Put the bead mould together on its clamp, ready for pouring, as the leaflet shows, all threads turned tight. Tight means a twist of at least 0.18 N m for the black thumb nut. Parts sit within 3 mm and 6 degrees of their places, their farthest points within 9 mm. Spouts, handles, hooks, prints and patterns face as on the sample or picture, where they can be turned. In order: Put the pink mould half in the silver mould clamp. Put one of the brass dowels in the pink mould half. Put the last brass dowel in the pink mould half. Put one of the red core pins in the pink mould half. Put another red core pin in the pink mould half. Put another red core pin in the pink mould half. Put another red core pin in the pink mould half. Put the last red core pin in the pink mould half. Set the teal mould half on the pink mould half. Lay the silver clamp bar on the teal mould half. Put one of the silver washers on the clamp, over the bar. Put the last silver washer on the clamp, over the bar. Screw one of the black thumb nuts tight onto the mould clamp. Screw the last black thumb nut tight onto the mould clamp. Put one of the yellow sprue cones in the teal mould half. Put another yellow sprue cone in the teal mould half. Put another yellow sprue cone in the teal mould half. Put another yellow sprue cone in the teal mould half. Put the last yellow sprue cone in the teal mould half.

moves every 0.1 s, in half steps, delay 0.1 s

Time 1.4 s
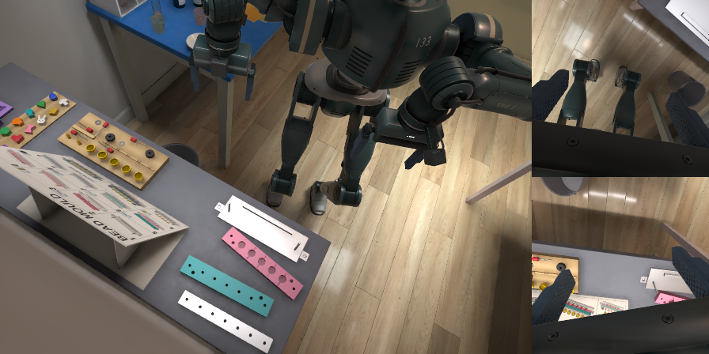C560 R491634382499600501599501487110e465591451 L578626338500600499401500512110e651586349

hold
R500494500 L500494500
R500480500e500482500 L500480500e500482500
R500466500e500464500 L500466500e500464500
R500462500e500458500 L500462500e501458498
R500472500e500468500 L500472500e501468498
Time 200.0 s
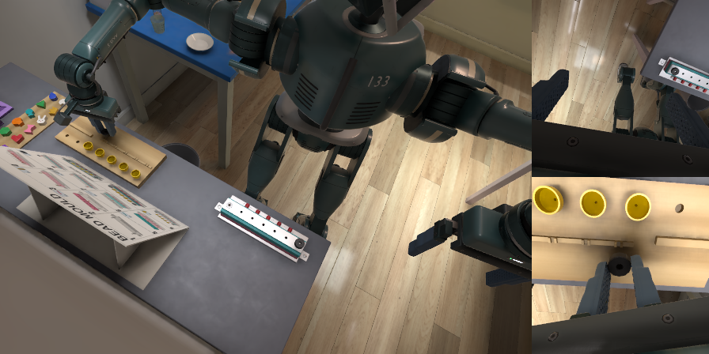C560 R412679382500600500402500519025e442615450 L584605278500600500406500534110e650574305

R522426488500472500500
R538450477500448500500
R548474469500434500500
R552492467500430500500
R554500468500430500500e489496484
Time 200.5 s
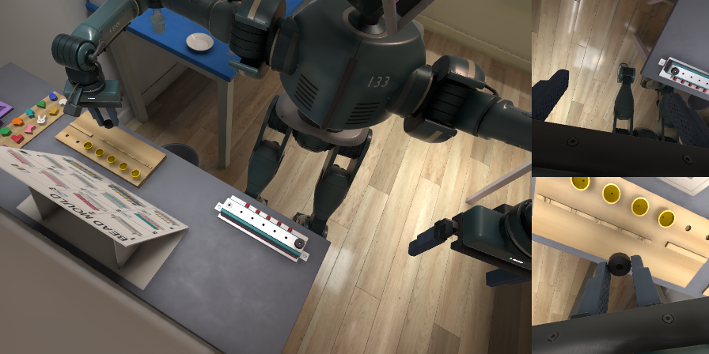C560 R421667376499600500403499475025e442614449 L584605278500600499406500534110e650575305

R554500468500430500500e489502484
R551500469500430500500
R551500469500430500500
R551500469501430498500
R551500469501430498500
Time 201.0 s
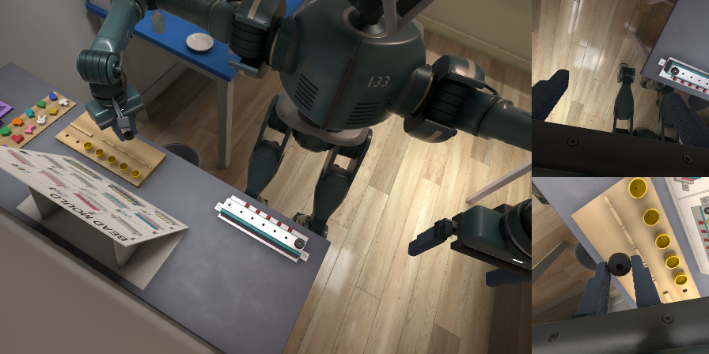C560 R435667368499600500437500422025e438613443 L584605278500600499406500534110e650575305

R552500467500430500500
R554500468498430499500
R553498470498430499500
R553498470500430500500
R552500467500430500500
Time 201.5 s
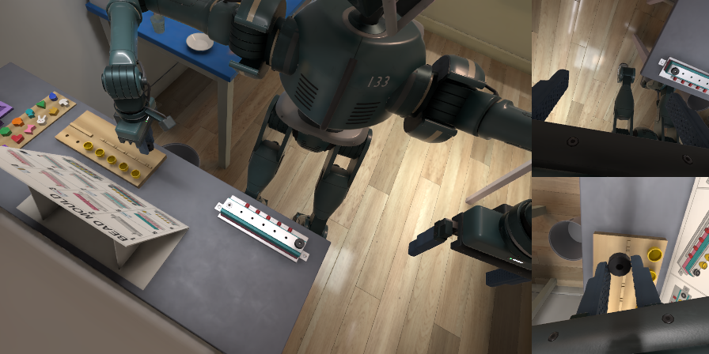C560 R449667360500600500496500400025e433610434 L584605278500600499406500534110e650575305

R552500467500430500500
R553500470500430500500
R553498470500430500500
R552498467500430500500
R552500467500430500500e487480435 Le502500501
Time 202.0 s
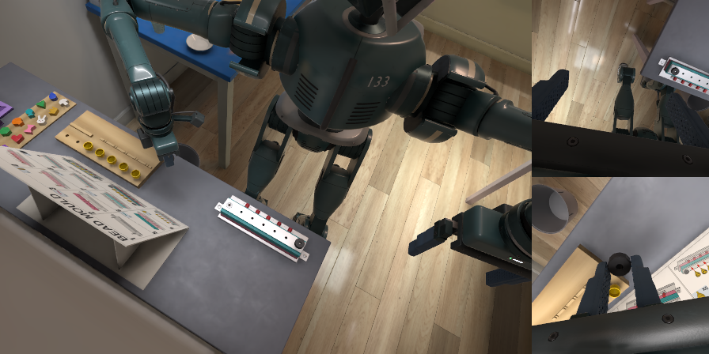C560 R462667352499600500557501418025e429607419 L584605278500600499406500534110e650575305

R551500469500430500500
R551498469500430500500
R553500470501430498500
R553500470501430498500
R554500468498430499500
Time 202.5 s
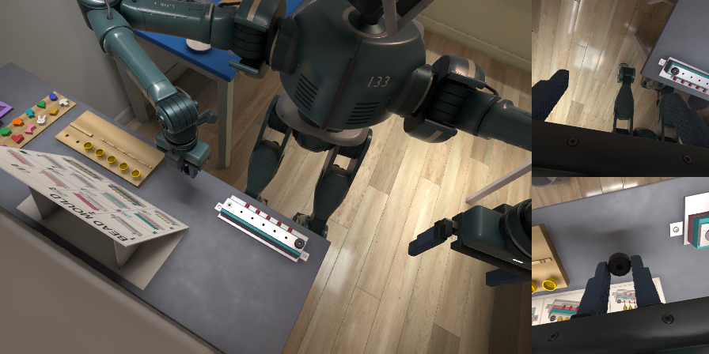C560 R476667344499600501595501468025e427602401 L584605278500600499406500534110e650574305

R554498468498430499500e508486429
R553498470500430500500e510482428
R551498469500430500500e515486429
R552500467498430499500e522490429
R554500468498430499500e522492433
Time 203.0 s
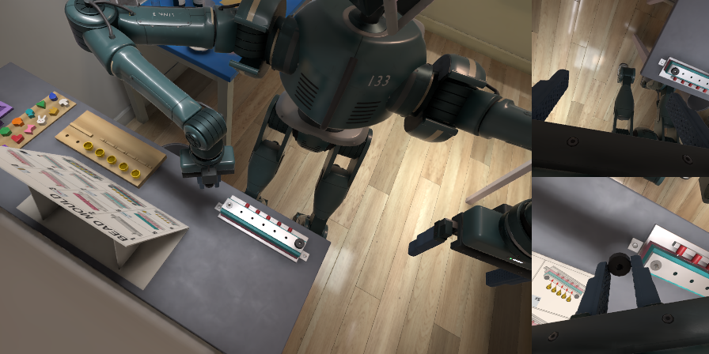C560 R489667336500600500595500531025e431599382 L584605278500600500406500534110e650574305

R550498470500434500500e526494434
R546498473500440500500e526492441
R535500479498454499500
R523500486498468499500
R510500495500484500500
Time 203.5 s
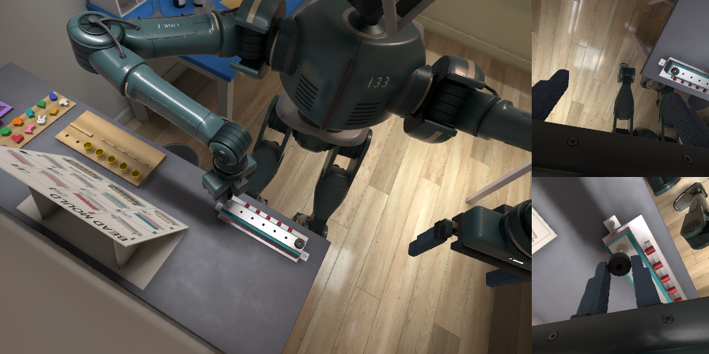C560 R500667330500600499571501571025e437598369 L584605278500600500406500534110e650575305

hold
R500500500
hold
R500502500500500500500
R500516500500492500500
R499532502500486500500
R499538502500488500500
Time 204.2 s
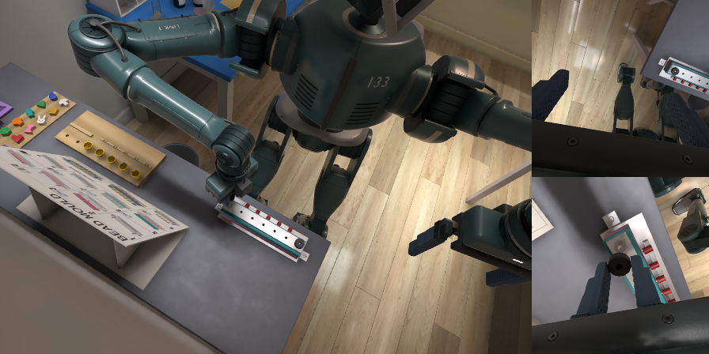C560 R500669330500600500566500575025e437599368 L584605278500600499406500534110e649575305

R500532500498492499500
R500518500
R500506500499498502500
hold
R500500500500500500500
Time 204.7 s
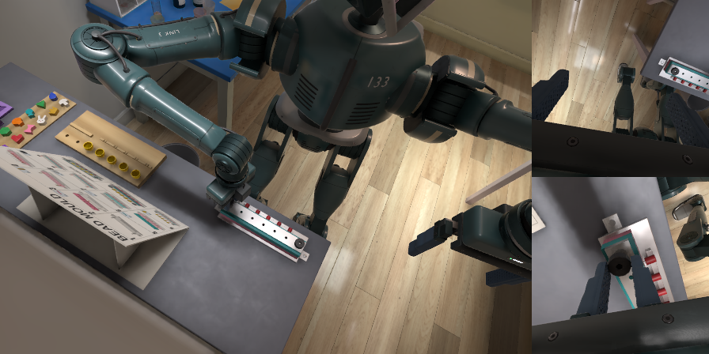C560 R500674330499600499562501578025e437602367 L584605278500600499406500534110e649575305

hold
hold
R502504501
R502510501
R502514501
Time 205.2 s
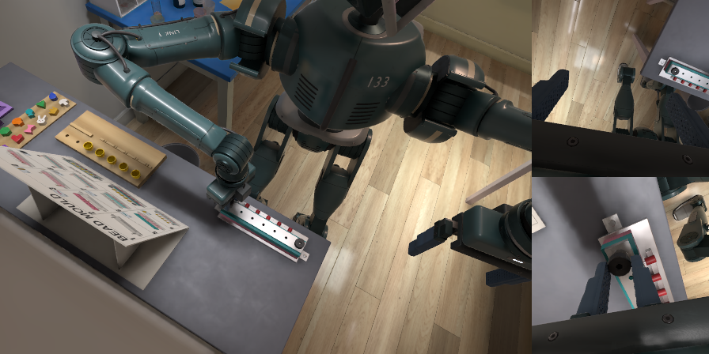C560 R500675330500600499562501578025e437602367 L584605278500600499406500534110e650575305

R500514500
R500510500
hold
hold
hold
R499504502500524500500
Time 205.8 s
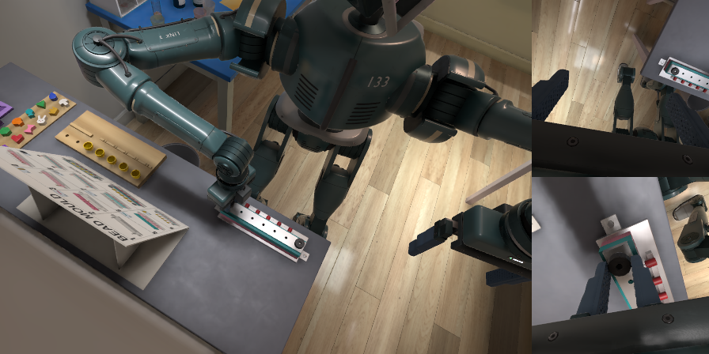C560 R500677330500600499562501578025e437603367 L584605278500600499406500534110e650575305

R499504502500550500500
R499504502500578500500
R499504502500598500500e501500498
R501504503501608498500
R502504504501608498500
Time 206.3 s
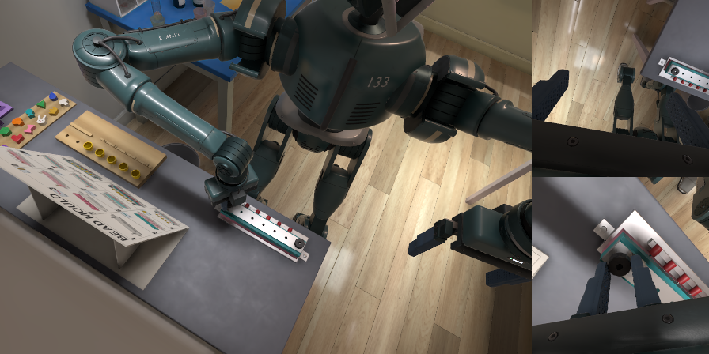C560 R500677330499600499596501529025e437603367 L584604278500600499406500534110e650574305

R502504504501608498500
R505504503501610498500
R507504504499610497500
R508504503499610497500e501504498
R508504503500608496500
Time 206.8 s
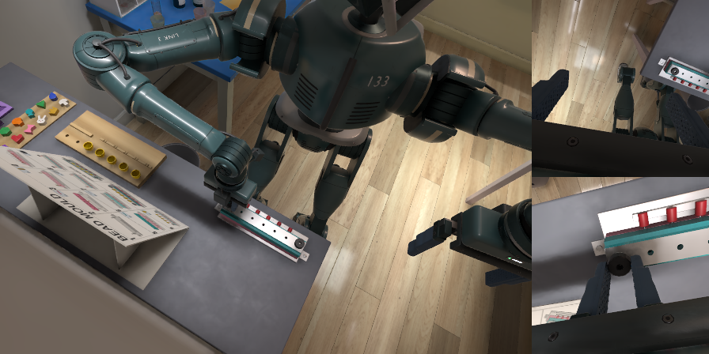C560 R499677330498600499578501438025e437605367 L583605278500600499406500534110e650574305

R511504502500608496500
R512504500500610496500
R512504500498610496500
R513502499498610496500e498508499
R512502496498608496500e501504498
